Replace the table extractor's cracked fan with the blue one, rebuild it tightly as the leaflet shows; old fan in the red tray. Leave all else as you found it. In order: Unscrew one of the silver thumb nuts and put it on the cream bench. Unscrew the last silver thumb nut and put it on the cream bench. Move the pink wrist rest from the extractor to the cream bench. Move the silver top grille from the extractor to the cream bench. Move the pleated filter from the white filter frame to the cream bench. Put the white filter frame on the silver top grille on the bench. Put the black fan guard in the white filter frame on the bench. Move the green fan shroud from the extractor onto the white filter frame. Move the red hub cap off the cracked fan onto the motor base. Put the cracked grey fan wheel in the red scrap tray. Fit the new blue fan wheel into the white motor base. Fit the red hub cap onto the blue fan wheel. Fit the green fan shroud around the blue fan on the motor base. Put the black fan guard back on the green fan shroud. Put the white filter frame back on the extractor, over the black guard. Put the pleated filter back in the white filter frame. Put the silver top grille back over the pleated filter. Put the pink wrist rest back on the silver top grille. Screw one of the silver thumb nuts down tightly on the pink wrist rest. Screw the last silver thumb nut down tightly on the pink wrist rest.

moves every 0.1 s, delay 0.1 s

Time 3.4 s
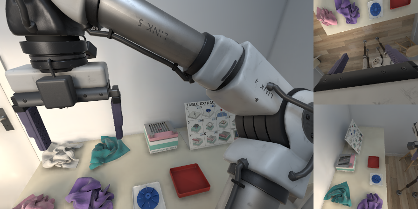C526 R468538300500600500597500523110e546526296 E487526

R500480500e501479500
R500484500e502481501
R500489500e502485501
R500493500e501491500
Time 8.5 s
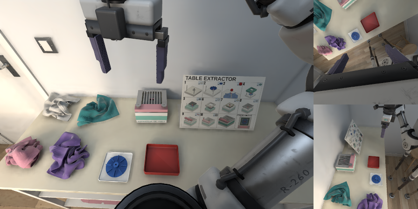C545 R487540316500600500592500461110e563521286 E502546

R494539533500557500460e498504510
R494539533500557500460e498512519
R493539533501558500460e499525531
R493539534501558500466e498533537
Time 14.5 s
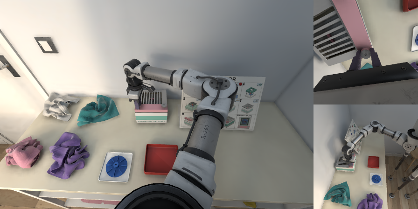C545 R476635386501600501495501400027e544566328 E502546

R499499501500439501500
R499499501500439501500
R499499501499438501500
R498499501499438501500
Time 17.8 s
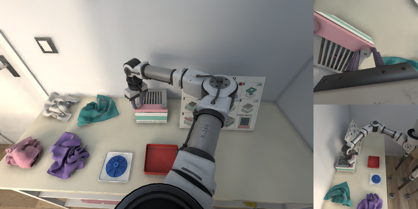C545 R476635386500600501413500451038e544564328 E502546

R501500500500563500500
R500501500499563500500
R500500500499563500500
R500500500500563499500
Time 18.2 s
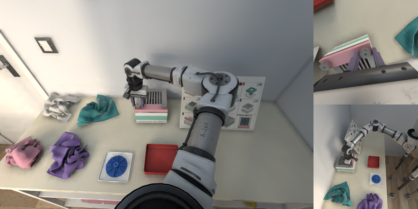C545 R476635386500600501403500526038e544562328 E502546

R500500500500563499500
R500500500500563500500e498494500
R501500500499562500500
R500500499499555500500
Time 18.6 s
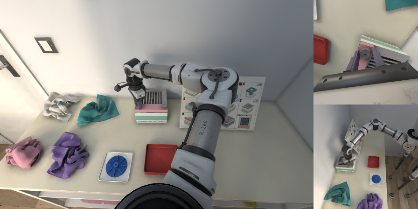C545 R476635386500600501459499591038e543558328 E502546

R500500500500545500479
R500500500500527499500
R500500500500511500500
hold
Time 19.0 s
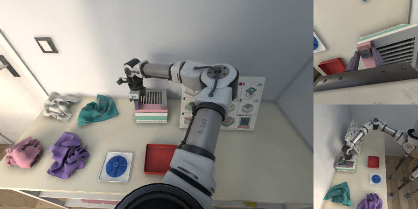C545 R476635386500600501511499599038e542556328 E502546

hold
hold
R500500501500497500490
R500500501500483500490
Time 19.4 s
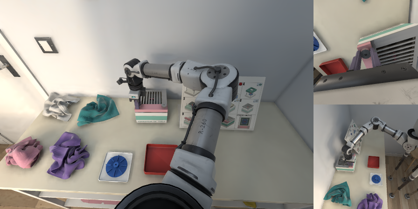C545 R476635386500600501512499599027e542556328 E502546

R500500501500466500500
R500500501500450500500
R500500501500441500500
R500500501500437501500
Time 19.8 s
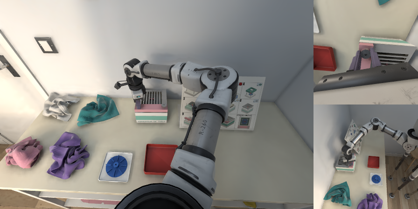C545 R476635386500600500461500592027e542557328 E502546

R500500501500436501500
R500500502501436501500
R500499502501436501500
R499499502501436501500
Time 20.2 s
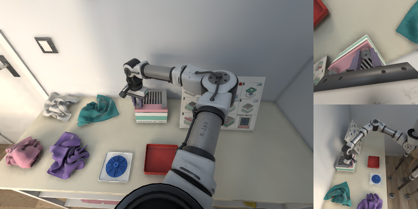C545 R476635386501600500404501528027e543561328 E502546

R499499502500436501500
R499499502500436501500
R499499502500436502500
R499499502500436502500
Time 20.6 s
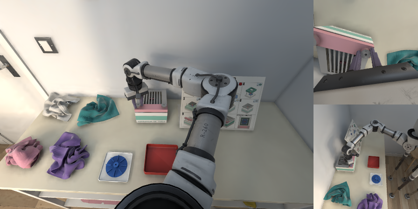C545 R476635386501600500418501443027e544563329 E502546

R499499502500436502500
R498499502500436502500
R498499502500436501500
R498499501500436501500
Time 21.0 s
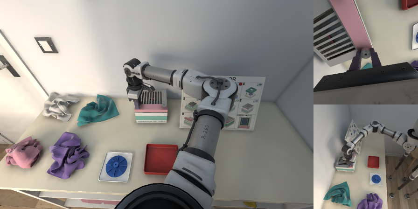C545 R476635386501600501492501400027e544566328 E502546

R498499501500436501500
R498499501500436501500
R498499501500435501500
R498499501500435501500
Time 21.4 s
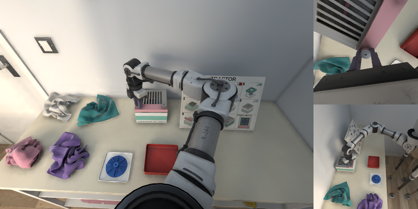C545 R476635386501600501572500431027e545568328 E502546

R499499501499436501500
R499499501499436501500
R499499501500437501500
R499499501500444501500
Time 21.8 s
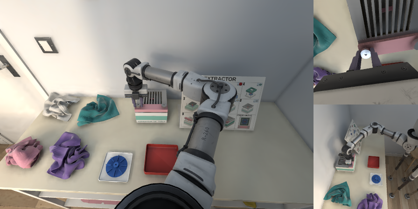C545 R476635386501600501599499513027e545569328 E502546

R499499501500454501511
R499499501500471501500
R499499501500486501500
hold
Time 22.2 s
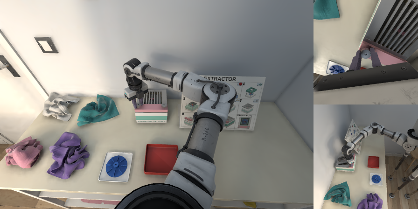C545 R476635386501600501578499563027e545570329 E502546

hold
hold
hold
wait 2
R500500500500516500500
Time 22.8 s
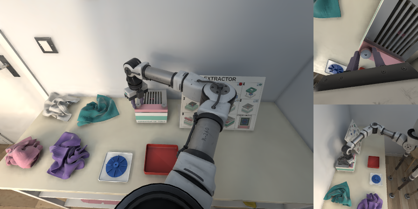C545 R476635386500600501577500564038e545570328 E502546

R500500500500535500500
R500500500500550500500
R500500500500558500500e500499500
R500500500500562500500
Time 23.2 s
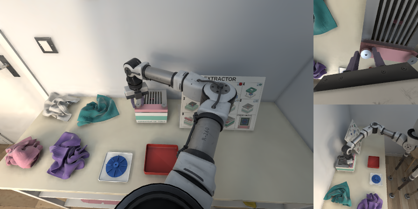C545 R476635386500600501596500528038e545569328 E502546

R500500500499563500500
R500500500499563500500
R500500500499563500500
R500500499500563499500
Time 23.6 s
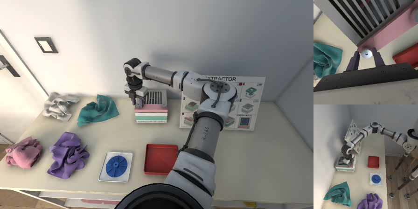C545 R476635386500600501576500435038e545568328 E502546

R500500499500563499500
R500500500500563500500
R500500500500564500500
R501500500500564500500e500499500
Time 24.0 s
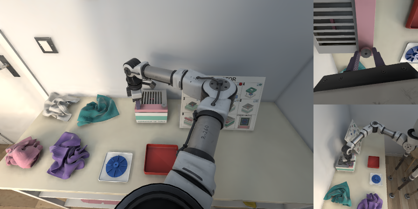C545 R476635386500600501509501400038e544566328 E502546

R500500500500563500500
R500500500500563500500
R500500500500563500500
R500500500500563500500
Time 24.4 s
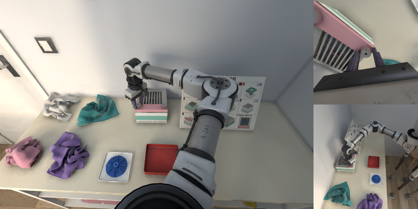C545 R476634386500600501428501431038e544565328 E502546

R500500500500563500500
R500500500499563500500
R500501500499563500500
R500500500500563499500
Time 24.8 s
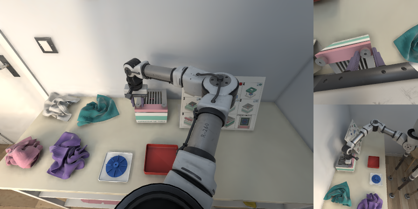C545 R476635386500600501401500512038e544562328 E502546

R500500500500563499500
R500500499500563500500
R500500500500562500500
R501500500499556500500
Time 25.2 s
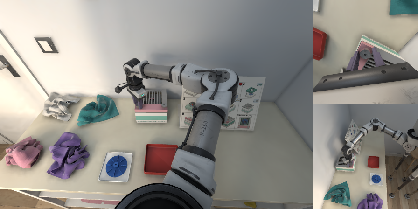C545 R476635386500600501457499590038e543557328 E502546

R500500500499546500479
R500500500500527500500
R500500500500510500500
R500500500
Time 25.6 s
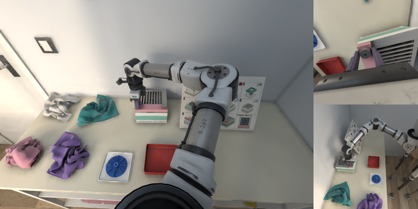C545 R476635386500600501509499600038e542556328 E502546

hold
hold
R500500501500497500490
R500500501500484500490
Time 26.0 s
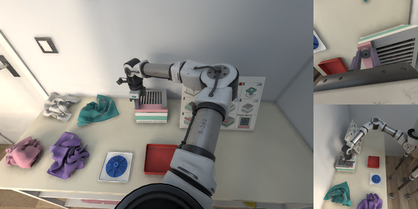C545 R476635386500600500509500600027e542556328 E502546

R500500501500467500500
R500500501501451500500
R500500501501442500500
R500500501501438501500
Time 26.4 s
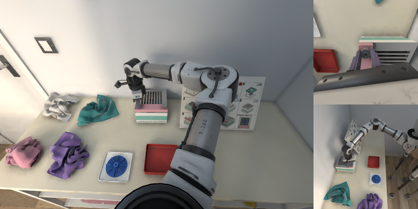C545 R476635386500600500469500595027e542557328 E502546

R500500501500437501500
R499499501500436501500
R499499501501436501500
R499499501501437501500
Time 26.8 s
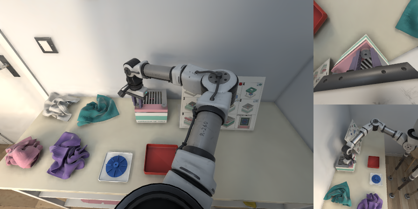C545 R476635386501600500407501537027e543561328 E502546

R499499502500437501500
R499499502500436501500
R499499502500436502500
R499499501500437502500
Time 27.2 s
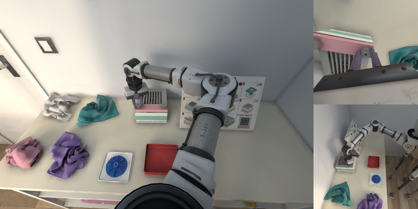C545 R476635386501600500413501451027e544563329 E502546

R499499501500437502500
R499499501500436501500
R499499501500436501500
R499499501500437501500
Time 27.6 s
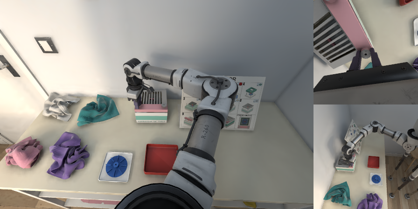C545 R476635386501600501483501401027e544566328 E502546

R499499501500437501500
R499499501500437501500
R499499501499436501500
R499499501499436501500
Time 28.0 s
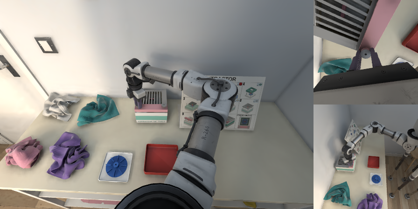C545 R476635386501600501566500425027e545567328 E502546

R499499501500437501500
R499499501500437501500
R499499501500438501500
R499499501500445501500
